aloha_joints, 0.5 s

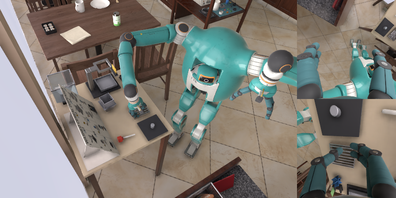R joints 91 60 -90 89 -73 74 -116, 466 -215 82, -21 9 -97, 91 -35 -23, 17, tips 0 -18 146, 12 16 147, -12 17 147. L joints 130 81 -77 94 -58 115 -38, 392 285 482, 0 0 -100, 6 -100 0, 126, tips 0 75 145, 12 -74 147, -12 -74 147. Torso joints 470. Base. Camera 1074 245 1167, -52 -34 -78, -59 81 4
[2.263, 1.409, -1.341, 1.634, -1.006, 2.009, -0.666, 1.00, 0.000, 0.075, 0.145, 0.012, -0.074, 0.147, -0.012, -0.074, 0.147, 1.583, 1.046, -1.579, 1.555, -1.276, 1.297, -2.019, 0.14, 0.000, -0.018, 0.146, 0.012, 0.016, 0.147, -0.012, 0.017, 0.147, 0.470, 0.000, 0.000, 0.000]

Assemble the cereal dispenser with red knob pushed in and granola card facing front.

[2.261, 1.420, -1.341, 1.637, -1.006, 2.009, -0.673, 1.00, 0.000, 0.075, 0.145, 0.012, -0.074, 0.147, -0.012, -0.074, 0.147, 1.587, 1.043, -1.580, 1.559, -1.278, 1.298, -2.009, 0.14, 0.000, -0.018, 0.145, 0.012, 0.016, 0.147, -0.012, 0.017, 0.146, 0.470, 0.009, -0.031, -0.086]
